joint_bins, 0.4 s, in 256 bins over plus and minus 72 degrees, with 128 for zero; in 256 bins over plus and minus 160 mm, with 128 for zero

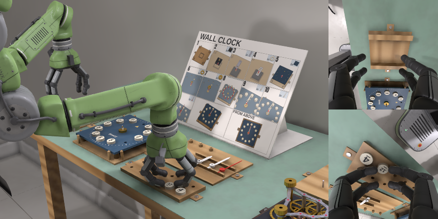R joints 21 -26 26 95 155 109 -5, 369 -260 8, 15 13 -98, -64 77 0, 20, tips 19 -18 130, 18 18 131, -18 17 131, -18 -18 130. L joints 17 4 2 108 116 152 -81, 426 305 94, 0 0 -100, 100 0 0, 80, tips 18 48 147, 18 -48 147, -18 -48 146, -18 48 146. Torso joints 823. Base. Camera -297 -1075 588, 59 73 -35, 76 -64 -6

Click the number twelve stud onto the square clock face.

128 127 130 129 127 131 127 6 128 130 127 128 124 126 128 123 126 128 133 126 128 128 128 128 128 128 128 162 128 128 128 128 128 128 128 128 128 128 128 128 128 128 128 128
